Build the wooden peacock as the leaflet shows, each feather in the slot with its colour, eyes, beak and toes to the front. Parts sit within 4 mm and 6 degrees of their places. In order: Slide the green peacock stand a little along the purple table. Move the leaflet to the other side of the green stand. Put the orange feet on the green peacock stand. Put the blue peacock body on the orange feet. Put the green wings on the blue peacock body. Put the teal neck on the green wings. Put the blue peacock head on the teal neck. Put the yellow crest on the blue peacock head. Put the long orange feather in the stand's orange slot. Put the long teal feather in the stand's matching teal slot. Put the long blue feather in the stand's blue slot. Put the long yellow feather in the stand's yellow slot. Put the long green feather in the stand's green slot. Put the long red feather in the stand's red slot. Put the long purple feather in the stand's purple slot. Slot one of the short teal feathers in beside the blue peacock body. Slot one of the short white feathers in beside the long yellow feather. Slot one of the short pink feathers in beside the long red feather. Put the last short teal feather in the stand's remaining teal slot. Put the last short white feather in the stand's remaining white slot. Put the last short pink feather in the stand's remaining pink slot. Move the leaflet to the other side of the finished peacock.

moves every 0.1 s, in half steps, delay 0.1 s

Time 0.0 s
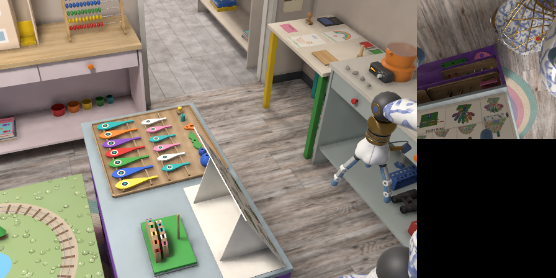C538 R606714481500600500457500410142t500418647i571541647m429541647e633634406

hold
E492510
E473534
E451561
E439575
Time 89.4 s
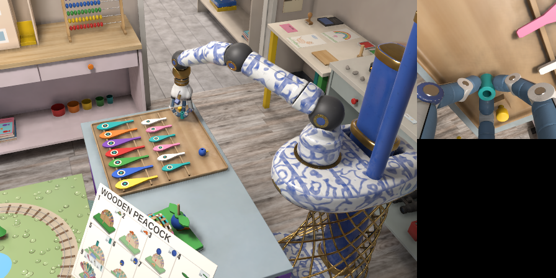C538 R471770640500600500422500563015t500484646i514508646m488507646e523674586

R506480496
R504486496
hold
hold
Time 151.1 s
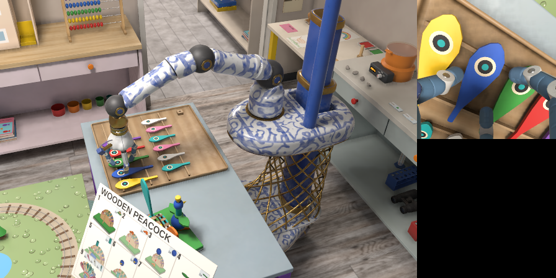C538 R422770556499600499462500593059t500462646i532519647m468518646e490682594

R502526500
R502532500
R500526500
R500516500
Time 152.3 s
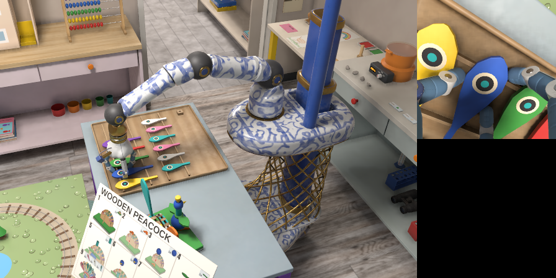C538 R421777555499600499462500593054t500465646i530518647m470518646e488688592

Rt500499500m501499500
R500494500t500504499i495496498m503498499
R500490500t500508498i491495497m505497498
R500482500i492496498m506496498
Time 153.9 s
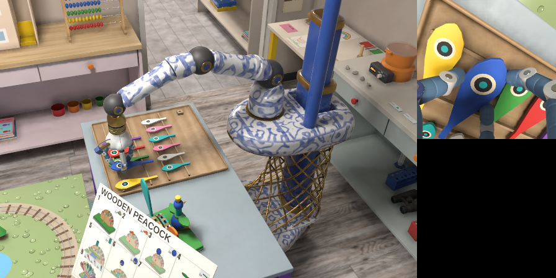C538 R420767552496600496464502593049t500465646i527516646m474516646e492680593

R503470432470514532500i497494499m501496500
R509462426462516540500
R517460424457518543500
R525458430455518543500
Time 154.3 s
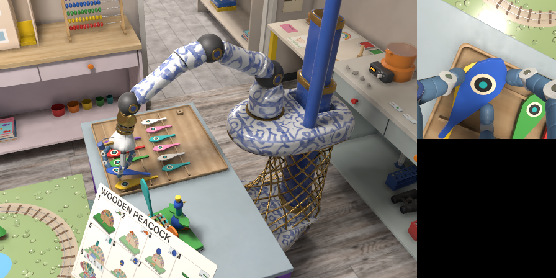C538 R421760537470592475472517594049t500465646i527516646m474515646e503665593

R529460438453518541500
R533462446453516541500
R537462452455514541500
R541462456455514541500e534492476
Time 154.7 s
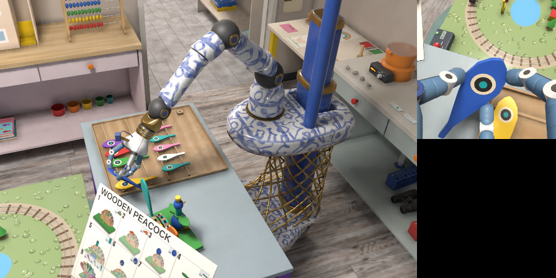C538 R426751524440565454475540588049t500465646i527516646m474515646e513657592

R541464458455514541500e528506464
R543464459455510541500e517520458
R542466461457508541500
R540474466464506538500
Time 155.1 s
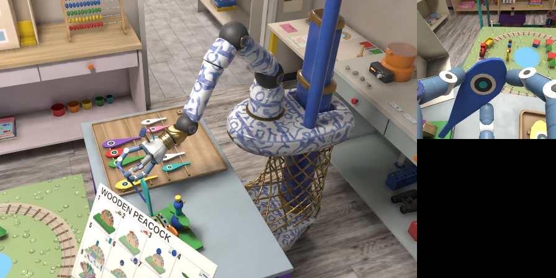C538 R435742515421527444468559574049t500465646i527516646m474515646e517660584

R532484470474506532500
R520496478486504518500
R512506484494500508500
R506508490
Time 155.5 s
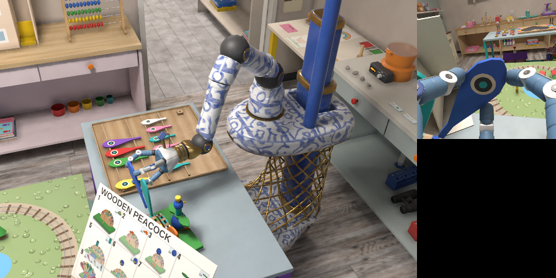C538 R441738509417503445459564566049t500465646i527516646m474515646e518667577

hold
R500502498
hold
hold
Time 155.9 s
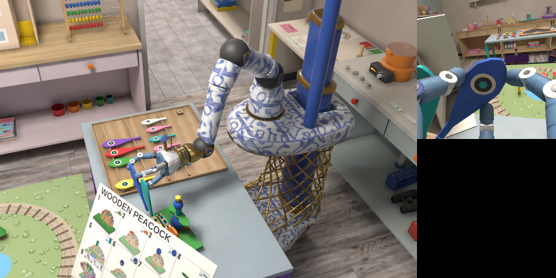C538 R442739508417502445458564565049t500465646i527516646m474515646e518668577

hold
R502504500
R504508498
R506508496i498494499m501496499
R504508496
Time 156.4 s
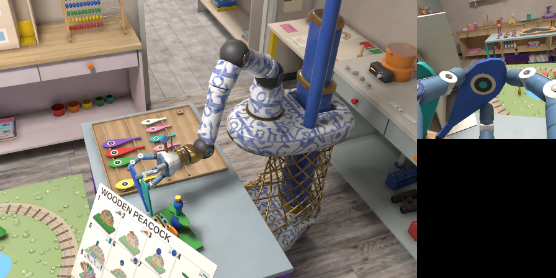C538 R442740508417502445458564565049t500465646i527516646m474515646e517669576

R504506496
R504506494
R504506494
R504508494
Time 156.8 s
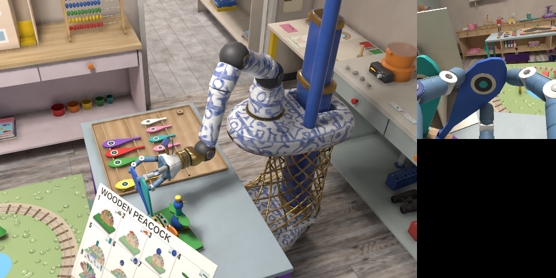C538 R443742507417502445458564565050t500465646i529516647m474515646e517670575

hold
Ri493494497
hold
hold
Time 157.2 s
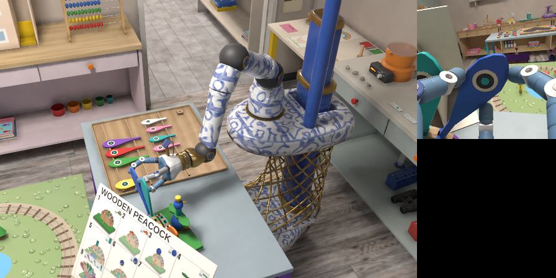C538 R443742507417502445458564565051t500465646i531517647m474514646e517670574

R498496502
R496488508
R494484512
R492486512
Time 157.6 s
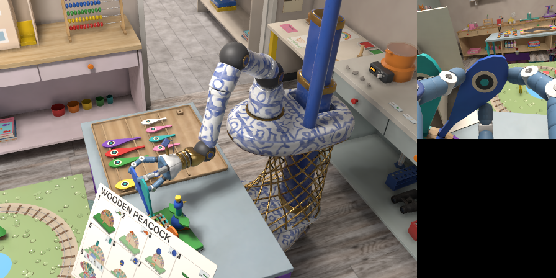C538 R443741507417502444458564565050t500465646i530517646m473514646e517668576

R494492506
hold
Ri494493498m502499499
hold
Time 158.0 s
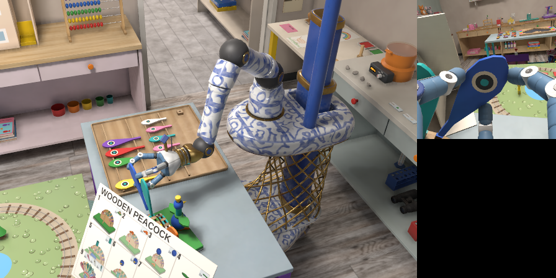C538 R442739509417502445458564565051t500465646i530517646m473514646e517668577

hold
R504506498
R506512494
R506510492
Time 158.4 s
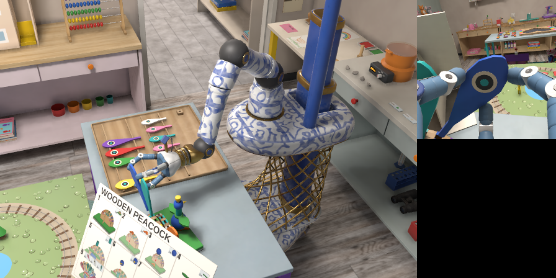C538 R443741508417502445458563565050t500465646i530517646m474514646e517669576

R504508494
R504506496
R504506494
R504506494
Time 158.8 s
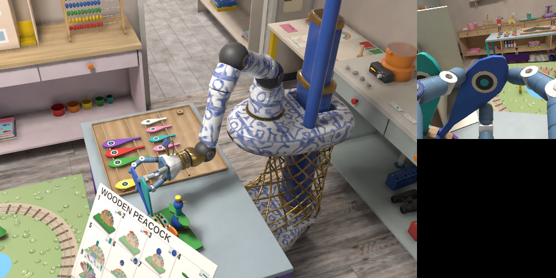C538 R443742507417502445458564565050t500465646i530517646m474515645e517670575

R504508494
hold
hold
Rt500507498i491492497m500500501
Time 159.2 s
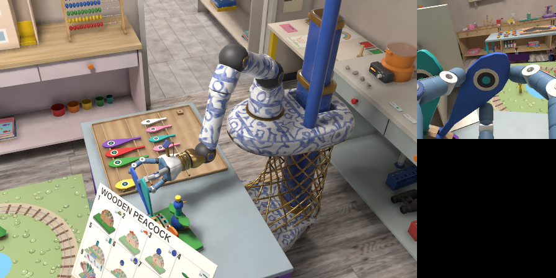C538 R443743507417502445458564565051t500465646i532517647m475514645e517671574

hold
hold
R500498502
R496492506
R494486510
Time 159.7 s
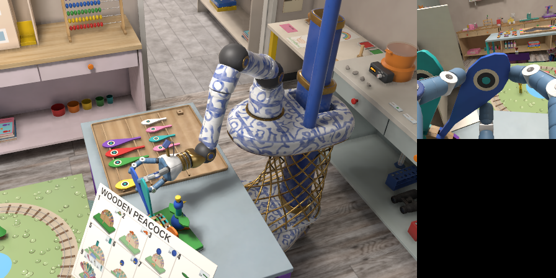C538 R443742507417502445458564565051t500466646i531517647m474515646e517670575

R494486512
R496490508i493494498m502498498
R498496502
hold
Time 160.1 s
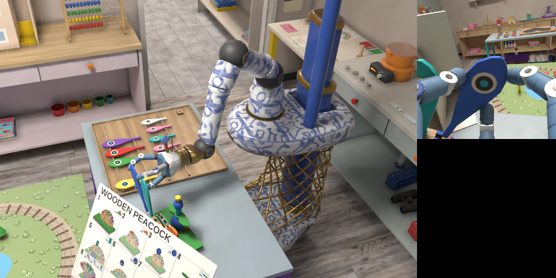C538 R442740508417502445458564565050t500465646i529516646m473516646e517668576

hold
R500500498498500498500
R498500494494500496500
R498500494496500496500
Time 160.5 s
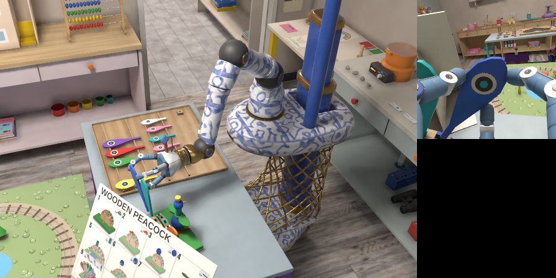C538 R442740508417502445459565564050t500465646i528517646m474516645e517668576

R502502496
R504504498m501497500e506504492
R504508496
R504508494
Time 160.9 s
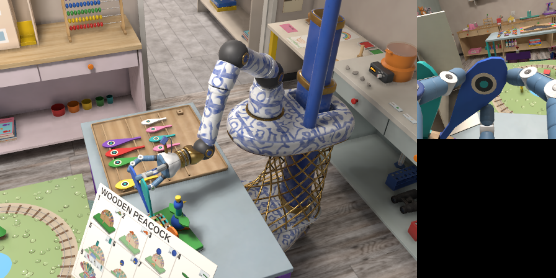C538 R443741507417503444460566563050t500465646i528517646m473516646e517669575

R504506496
R504506496
R502506494
hold
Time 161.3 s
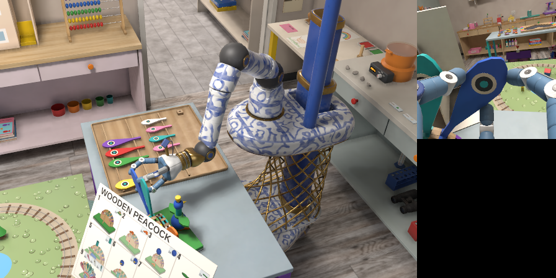C538 R443743506417503445460566564050t500465646i528517646m473516646e517670574

hold
hold
hold
R504506496
R506512492
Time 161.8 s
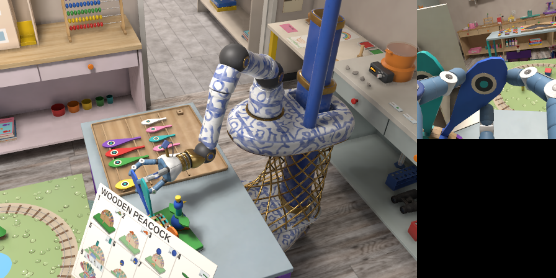C538 R444744505417503445460566564050t500465646i528517646m473516646e517671574

R508514488
R508512490
R506510492
R504510492
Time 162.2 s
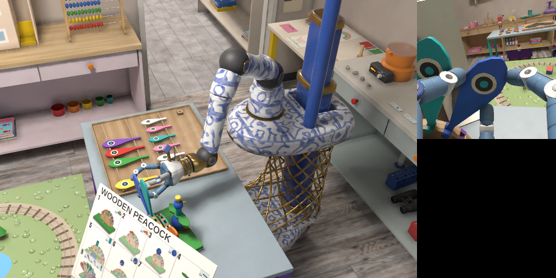C538 R445746503417503445460566564050t500465646i528517646m473516646e517673572

hold
R502502498
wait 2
Rt500505499i497495499
Rt500502500i499498500m500499500
Rt500499500i500501500m499500500
